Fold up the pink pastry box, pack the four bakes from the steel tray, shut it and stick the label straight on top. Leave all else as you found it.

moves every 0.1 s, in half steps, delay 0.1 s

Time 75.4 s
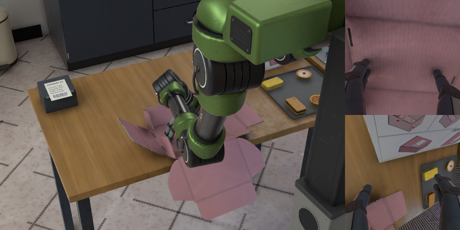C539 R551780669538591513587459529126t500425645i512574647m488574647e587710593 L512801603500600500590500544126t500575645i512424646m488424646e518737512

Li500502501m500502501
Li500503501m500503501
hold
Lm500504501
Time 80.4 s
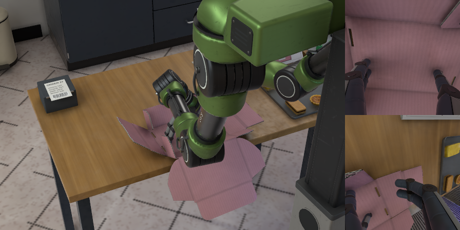C539 R542790641539591513586459530078t500400629i512494637m488494636e590727572 L511801603499600500590501544126t500576645i512426647m488426647e518737513

R491468519t500509507
R490438532500500500500t500506505 Lt500495502i500510502m500511503
R489414541t500500501
R498414532502498501500t500494495
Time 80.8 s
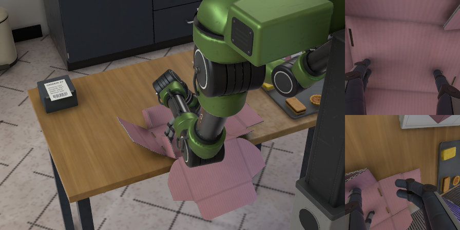C539 R540783644538591513586460530070t500407636i512494637m488494636e588725574 L511801603499600500590501544126t500576645i512426646m488426647e518737513

R529440492511494503500t500488490 Lt500494502i500509503m500511504
R561470450521490507500t500487488
R589492411529486508500t500495495
R609496386537484513500t500502502 Li500509504
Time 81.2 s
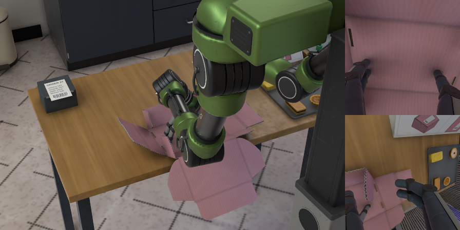C539 R545773642535591522586460531082t500395626i512494637m488494636e591728572 L511801603499600500590501544126t500576645i512426646m488426646e518737513

R621500368541482513500t500505505 Lt500494503m500512504
R627502360545480512500
R626502359545480512500
R624502364543480513500
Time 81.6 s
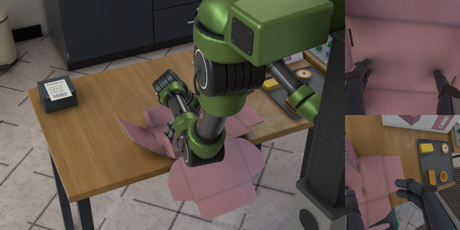C539 R565773621523585547587460530078t500399630i512494637m488494636e615744541 L511801603499600500590501543126t500575645i512426647m488426646e518737513

R617502370541480513500 Lm500512504
R598510391534484511500
R576522414527488507500
R546558448516494504500
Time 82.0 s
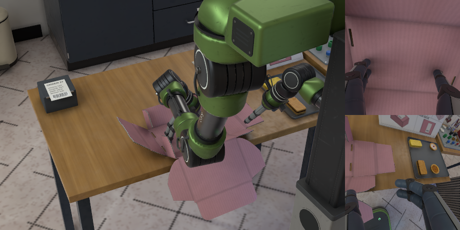C539 R584773600510574567586460531077t500400630i512494637m488494636e643740506 L511801603499600501590500543126t500575645i512426647m488426646e518737513

R520594474509496502500
R499606504 Lt500493502
R485592527 Lt500493503
R476562548
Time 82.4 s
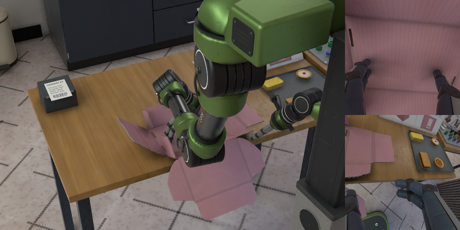C539 R587787596508570571586459530077t500400630i512494637m488494636e652734495 L511801603499600501590501543126t500575645i512426647m488426646e518737513

R472536564
R475504565 Lm500513505
R479478560
R471458552
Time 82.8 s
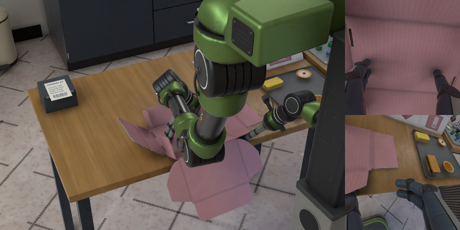C539 R583793606508570571586459530077t500400630i512494637m488494636e645738501 L511801603499600501590500543126t500575646i512426647m488426647e518737513

R457452547
R436458537t500501501 Lm500513504
R421468522 Lt500493502
R413484500
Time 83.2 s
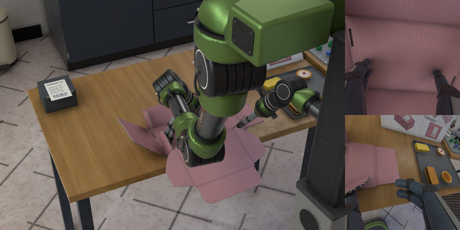C539 R576785613508570571586459530075t500402632i512494637m488494636e639741509 L511801603499600500590501543126t500575646i512426647m488426647e518737513

R415502478t500496497
R428526460t500494494
R444542449t500493493
R467542455t500495495
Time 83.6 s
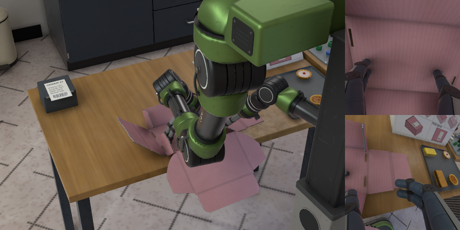C539 R562786609508570571586459530077t500400630i512494637m488494636e637743518 L511801603499600500590501543126t500575645i512426647m488426647e518737513

R484528473t500495496 Lt500493503
R495512489
R500502494t500503503
R511474480t500509508
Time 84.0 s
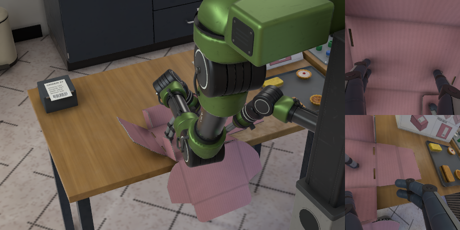C539 R559790604508570571587460530082t500396626i512494637m488494636e639743519 L511801603499600500590501543126t500575645i512426647m488426647e518737513

R523446464t500512511
R533424449t500512510
R535422447t500507506
R525444462t500498498 Lt500493504m500514504
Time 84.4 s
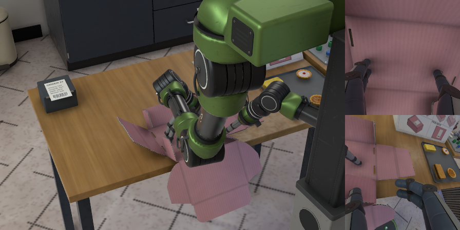C539 R563781598508570571586460530069t500409637i512494637m488494636e644742516 L511801603499600500590501543126t500575645i512426647m488426647e518737513

Rt500490492
hold
R499500502t500494495
hold
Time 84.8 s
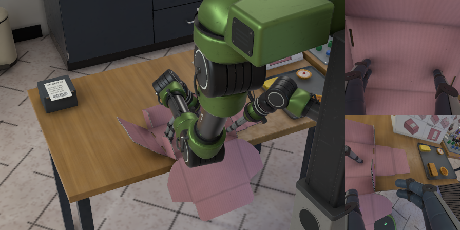C539 R566775594508570571586460530076t500401631i512494637m488494636e649740514 L511801603499600501590500543126t500576646i512427647m488426647e518737513

Lm500513504
Lt500492502
hold
Li500508503
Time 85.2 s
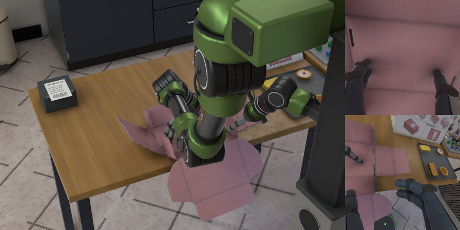C539 R566775594508570571586460530077t500400630i512494637m488494636e649740514 L511801603499600501590500543126t500575646i512426647m488426647e518737513

R500500506 L501522498m500513504
R506490513 L501504496
R511478524 L501484496
R517470533 L502464493
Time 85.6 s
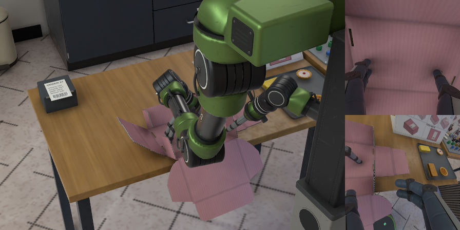C539 R566774595508570571586460530077t500400630i512494637m488494636e648740514 L511801603499600500590501543126t500574646i512427647m488428647e518737513

R521468538 L511446480505498496500m500507502
R525478545498500501500 L536432442517494495500t500503499i500496499m500495499
R524494558493502504500 L563428397529490492500t500506498i500493497m500490497
R520518586480504512500 L584432362537486490500t500506498m500489497
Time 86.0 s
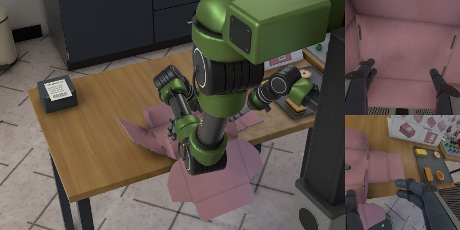C539 R570770603508571570586460531077t500400630i512494637m488494636e645741512 L514792598501600505589497545119t500570647i512432649m488435650e519739507

R516540616466504520500 L584442362537486490500i500496498
R511560649452504530500 L562464395529488492500t500502499
R507574666444506537500 L536490442517492495500m500499499
R506582671440506540500 L511522489
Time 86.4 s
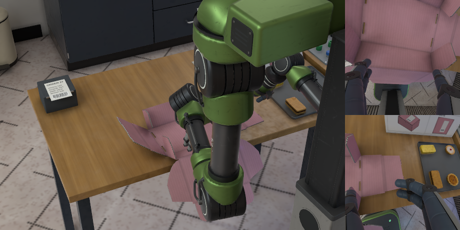C539 R572778622499584554591478535077t500400630i512494637m488494636e630744520 L527783578505597525585483550126t500575646i512427647m488426647e528745474

R506582656443506541500 L497542511
R505576623450504537500 L494548514
R505566584462502534500 L497544505
R504554543476502525500 L504536491
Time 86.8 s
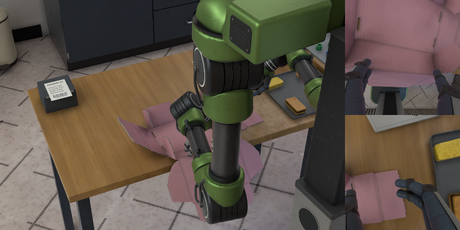C539 R572793649477595522593514534077t500400630i512494637m488494636e618740558 L527790579505596527584482550126t500575645i512427647m488426646e529745471

R502544514487502520500 L504530486502500499500
R500538500492502517500 L505520488
R496532495496500514500 L502512493
R493522496498500509500
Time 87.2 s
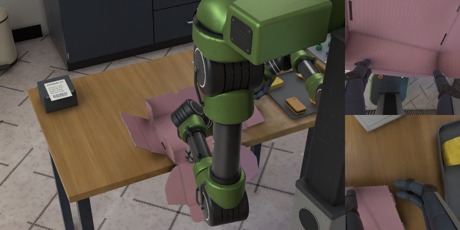C539 R572800651468593515591526532077t500400630i512494637m488494636e619738563 L528794578505596527584481550126t500575645i512427647m488426646e529745469

R487514491499500504500
R475506484501500502500
R462502477
R460500476
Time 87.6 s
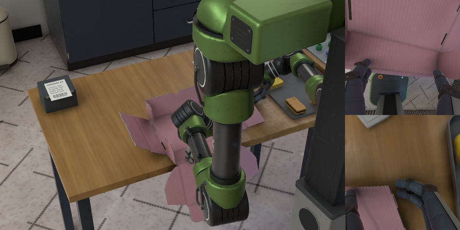C539 R569802650465592515590529532077t500400630i512494637m488494636e619738564 L528795578505596527584481550126t500575645i512426647m488426646e529745469

R465500481 L499498498
L499494498i500499500
L499484498
R499498498 L500466500
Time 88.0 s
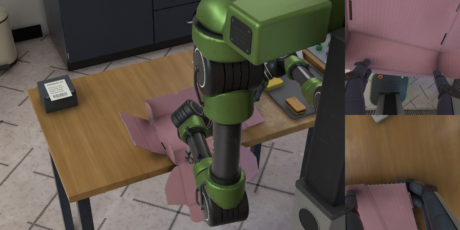C539 R564803647465592515590529532077t500400630i512494637m488494636e617739561 L528794578505596527584481550126t500575645i512426647m488426646e529745469

L500450500i500501500
L500442500i500501500
L499440502
L497446505
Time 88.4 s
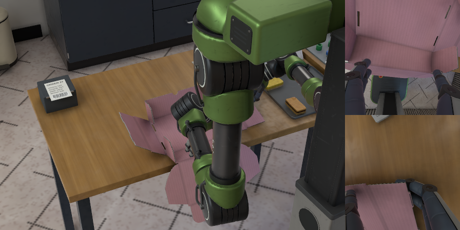C539 R564802647465592515590529532077t500400630i512494637m488494636e617739561 L528786578505596527584481550126t500575645i512426647m488426646e529745470

L487460520496502501500
L462492558481506505500
L438520596467512507500
L422544622457514510500
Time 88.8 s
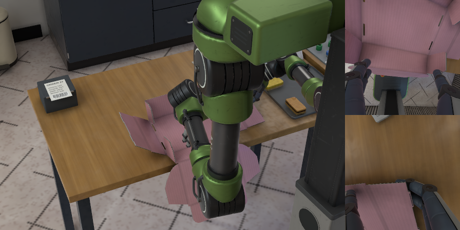C539 R564802647465592515590529532077t500400630i512494637m488494636e617739561 L524781583504597522586485550126t500575645i512426647m488426646e528745476

L425556617459514509500
L448560581473508508500
L472562541
R500496494 L491564511
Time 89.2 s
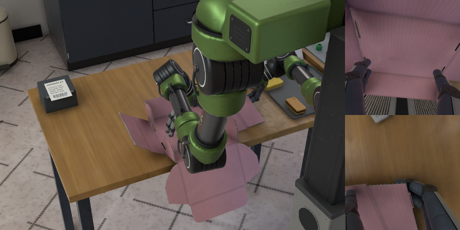C539 R564803647465592515590529532077t500400630i512494637m488494636e617739561 L512791602501600500589499545126t500575645i512426647m488426646e519739508

L497564503501500502500
L499558502
L499548502
Ri500500499m500500499 L499530502
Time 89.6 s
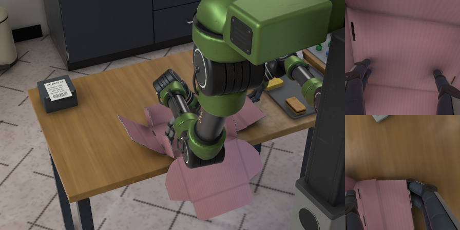C539 R564802647465592515590529532077t500400630i512494637m488494636e617739561 L512801603500600499589500545126t500575645i512425646m488425646e518737512

Ri500500498
hold
Ri500499497 L497524497i500502501m500502501
Ri500498498 Lm500503502
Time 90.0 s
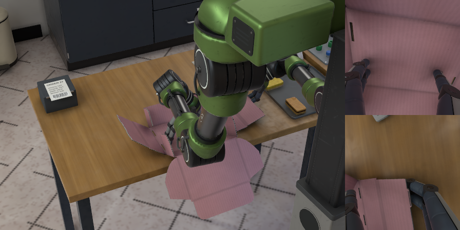C539 R564802646465592515590529532078t500400630i512495636m488494635e617739561 L512801603500600500589500545126t500575645i512424646m488424646e518737513

R498494501499500498500i500498499 Lt500500501i500503502
R495476497496498495500i500498501
R490456493493498491500i500498502 Li500503502m500503502
R482440488493498490500i500498502 Lt500499500
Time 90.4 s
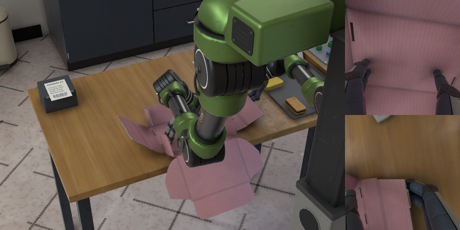C539 R564800646466593514590528532077t500400630i512494636m488494635e617739561 L512801603500600500589500545126t500576646i512425646m488425646e518737513

R474428482495498491500i500498501 Li500503501m500503501
R464420475499498490500i500497499 Li500504501m500504501
R452416468502498491500i500497496
R442422464504500491500i500499496m500500501
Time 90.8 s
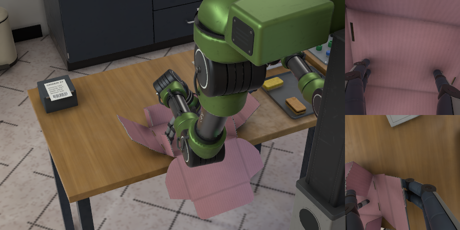C539 R560788643472595512592523532077t500400630i512494638m488495636e616739560 L512801603500600500589500545126t500576645i512425646m488425646e518737513

R437432460502500493500i500502497
R432444459502500493500i500503497
R427456456502500493500m500499499 Lt500498501i500505502m500505502
R419468454502500493500i500501500m500498498
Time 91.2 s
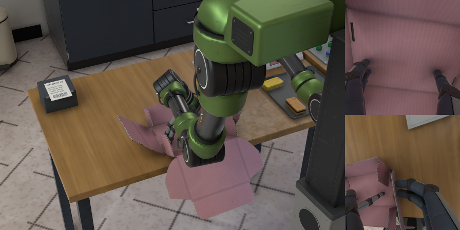C539 R549777636476596514593518533079t500400630i512496634m488496637e613740557 L512801603499600500589501545126t500576645i512425646m488425646e518737513

R417480457502500493500i500499502m500497497
R428488464502500493500m500496496
R445494476m500495496
hold
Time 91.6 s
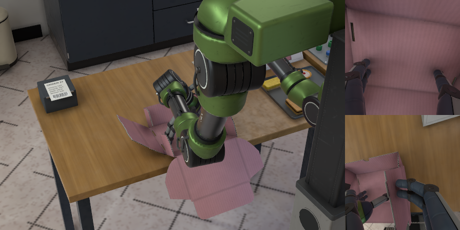C539 R536773629481597515593514533078t500400630i512495636m488494635e609740555 L512801603499600500589501545126t500576645i512425646m488425646e518737513

R496500501m500497498 Lt500497502m500506503
R534504517499500502500m500499500 Li500506503
R564508534497500505500m500501503
R587514544498500507500m500504505 Lm500506502
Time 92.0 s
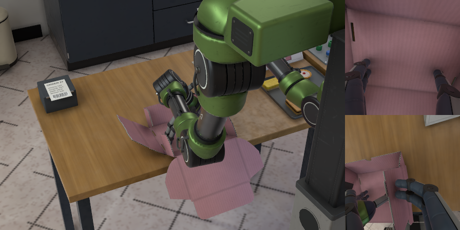C539 R537773629480597515593514533076t500400630i512495636m488492634e608740555 L512801603500600500589500545126t500576646i512426647m488425647e518737513

R597522550496500507500m500506506
R599536551498500507500m500506504 Lt500496501
R593544549498500507500
R578546540497500505500m500499498
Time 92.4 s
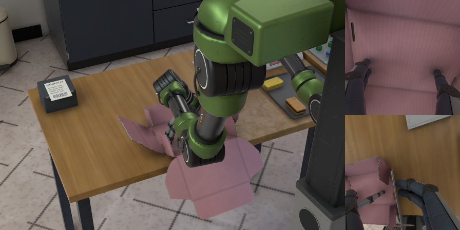C539 R553777637476596513593519533079t500400630i512495636m488498640e613740556 L512801603499600500589500545126t500576645i512426647m488426646e518737513

R559528531497500505500m500497496 Li500506502m500506502
R535490519m500496496
R518450512
R508424506 Lt500496502
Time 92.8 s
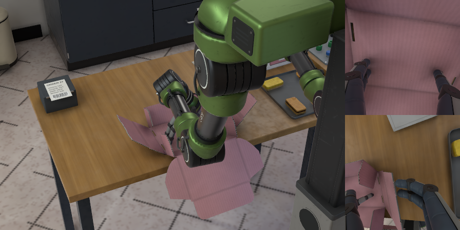C539 R563780642472595512592522533078t500400630i512495636m488496636e616740558 L512801603499600500589501545126t500576645i512425646m488425646e518737513

R503422503 Lm500507503
R501446502 Li500507502
hold
hold
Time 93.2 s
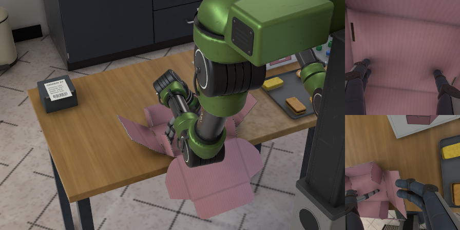C539 R564768643473595513592522533078t500400630i512495636m488495636e616739561 L512801603499600500589501545126t500576645i512426646m488426646e518737513

hold
Lt500495502
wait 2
Li500507503
hold
Lm500508502
R496502501 Lm500508503
hold
Lm500508503
